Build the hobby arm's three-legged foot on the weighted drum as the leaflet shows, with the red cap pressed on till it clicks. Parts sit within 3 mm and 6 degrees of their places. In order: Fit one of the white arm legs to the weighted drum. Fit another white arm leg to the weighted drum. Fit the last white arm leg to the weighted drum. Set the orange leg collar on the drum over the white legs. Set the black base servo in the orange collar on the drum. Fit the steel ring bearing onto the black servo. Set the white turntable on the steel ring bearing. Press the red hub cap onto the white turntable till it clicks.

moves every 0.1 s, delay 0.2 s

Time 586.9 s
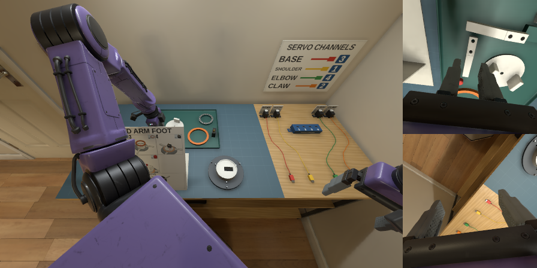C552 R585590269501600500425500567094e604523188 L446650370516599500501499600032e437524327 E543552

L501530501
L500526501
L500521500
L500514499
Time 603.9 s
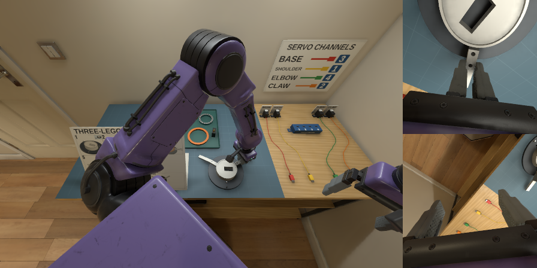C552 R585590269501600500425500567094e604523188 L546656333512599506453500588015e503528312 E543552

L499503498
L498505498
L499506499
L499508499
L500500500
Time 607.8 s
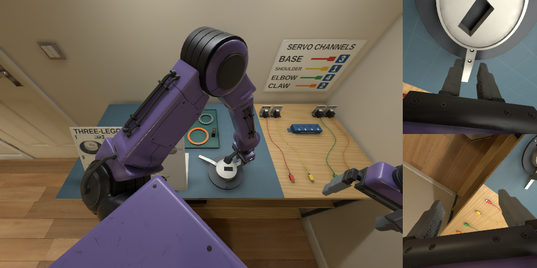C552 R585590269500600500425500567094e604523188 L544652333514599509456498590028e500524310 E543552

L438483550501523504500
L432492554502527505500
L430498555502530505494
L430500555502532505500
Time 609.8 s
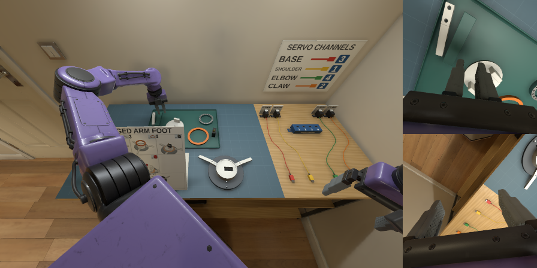C552 R585590269501600500425500567094e604523188 L433646407502600500596498527022e415558332 E543552

L473508517
L489503509
hold
hold
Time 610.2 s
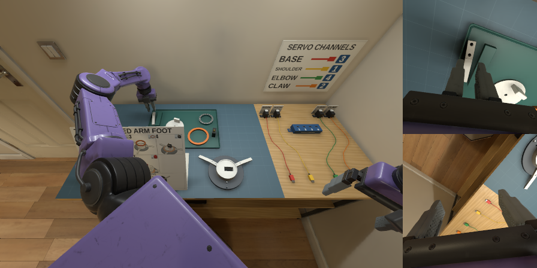C552 R585590269501600500425500567094e604523188 L421650413500600499599500516022e420563336 E543552

hold
L500511501
L500522500
L500528500
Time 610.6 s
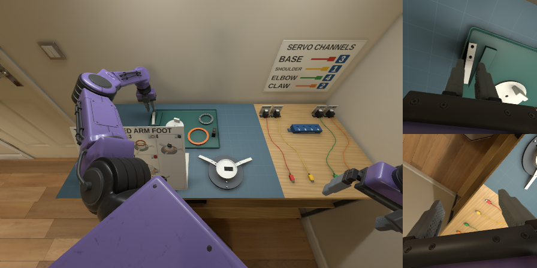C552 R585590269501600500425500567094e604523188 L421650413500600500599500516022e420563336 E543552

L500527500
L500518500
L500510500
hold
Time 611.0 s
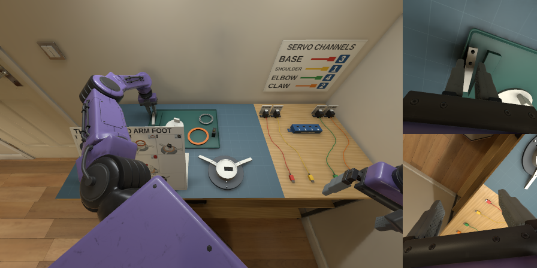C552 R585590269501600500425501567094e604523188 L421659413500600500599500516022e424566338 E543552

hold
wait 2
L500501500
L500503500
L500506500
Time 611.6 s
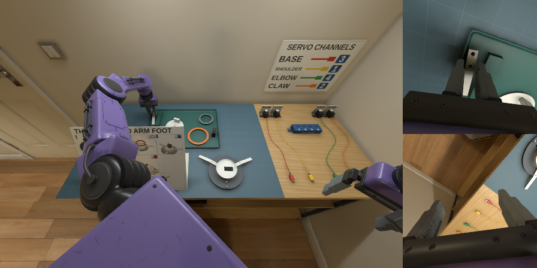C552 R585590269501600500425500567094e604523188 L421660413500600500599500516022e424567338 E543552

L501507500
L500506499
L500504499
hold
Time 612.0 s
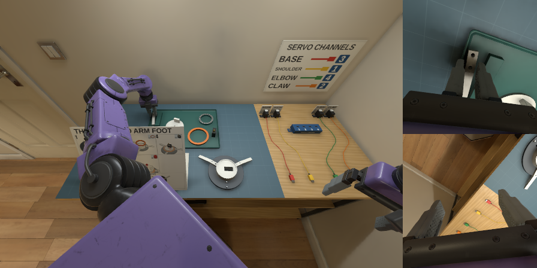C552 R585590269501600500425500567094e604523188 L421661413500600500599500516022e425568339 E543552

hold
L500500500
L500500500500499500478
hold
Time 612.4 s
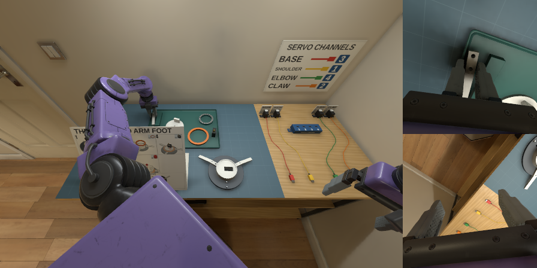C552 R585590269501600500425500567094e604523188 L421662413500600500599500516022e425568339 E543552

hold
hold
L500500500
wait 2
L500488500
L501475499
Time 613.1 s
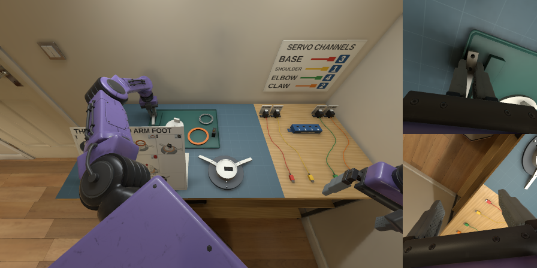C552 R585590269501600500425500567094e604523188 L421662413500600500599500517015e425568339 E543552

L507461496501501500500
L515455491
L529459483e467487478
L543467476500502500500e473485479
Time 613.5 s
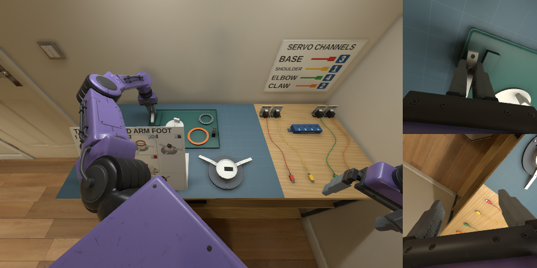C552 R585590269501600500425501567094e604523188 L422652412500600501599500516015e419563335 E543552

L555477470501502500500e484478485
L564484465501502500500e496470491
L569490461501502500500e504467494
L572495458501502500500e510472499
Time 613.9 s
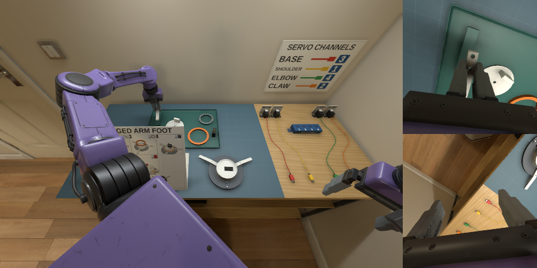C552 R585590269501600500425501567094e604523188 L438644405500600503599500514015e413556330 E543552

L574498457501503500500e515477503
L575500458502503499500
L576500458502503499500
L576501458502503499500
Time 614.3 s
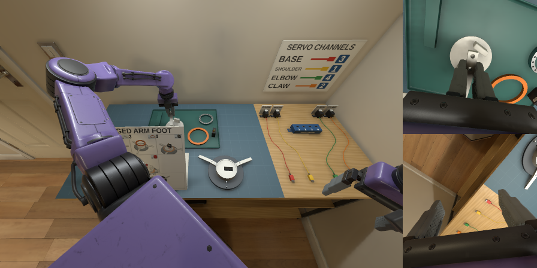C552 R585590269501600500425501567094e604523188 L461642393499600505599500511015e417548331 E543552

L576500458502503500500
L576501457502504499500e547479512
L576501456502504499500e551481510
L574501454502504499500e555483508
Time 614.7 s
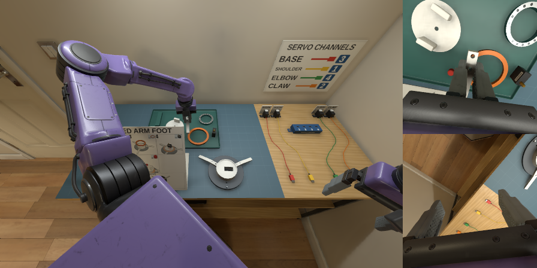C552 R585590269501600500425501567094e604523188 L484642381499600508600500508015e430540334 E543552

L571501449502503499500e557482504
L566501443502503500500e558481499
L559501435502503500500
L550501429502504500500
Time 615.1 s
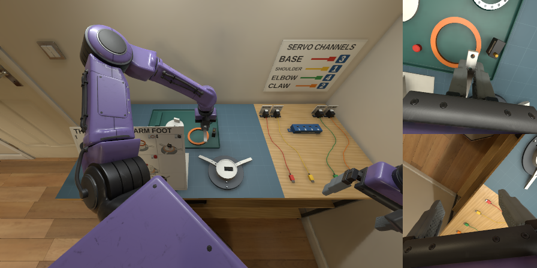C552 R585590269501600500425501567094e604523188 L507642366500599510600500505015e447534336 E543552

L539501423
L528501419501503500500e546477479
L519502416501503500500e544477475
L512502415501503500500e545478471
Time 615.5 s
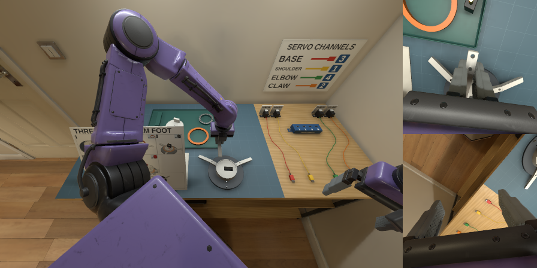C552 R585589269501600500425501567094e604523188 L521642344500599513600500501015e464526332 E543552

L508505415501503500500e548480466
L505509415501503500500e551484462
L503515425501502500500e553493462
L501523440
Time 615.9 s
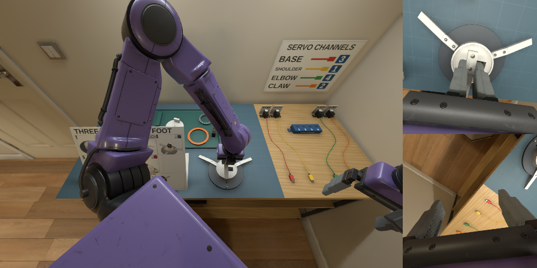C552 R585590269501600500425501567094e604523188 L525643318500599515600500498015e479520322 E543552

L500530460
L500534478
L500530490
hold
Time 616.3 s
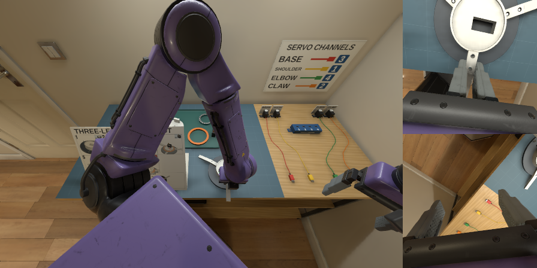C552 R585590269501600500425500567094e604523188 L526651303500599516600500497015e495521313 E543552

L500509499
hold
hold
hold
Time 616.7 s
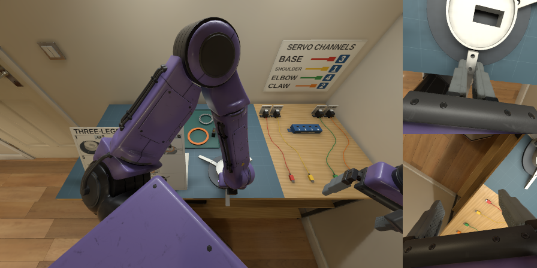C552 R585590269501600500425500567094e604523188 L526656302500599515600500497015e499524311 E543552

L500500500
hold
L500500500
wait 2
L500501501
L500503502500501500500
L500504502
L500505501
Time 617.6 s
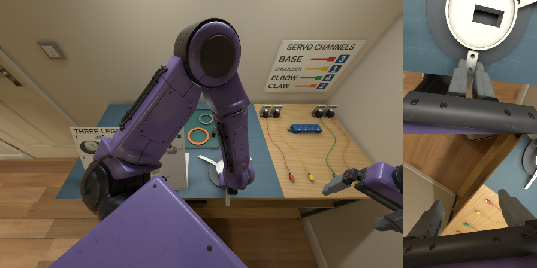C552 R585590269501600500425500567094e604523188 L526656302500599515600500497015e500525311 E543552

L500505500
L500506500
L500506500
L500506500
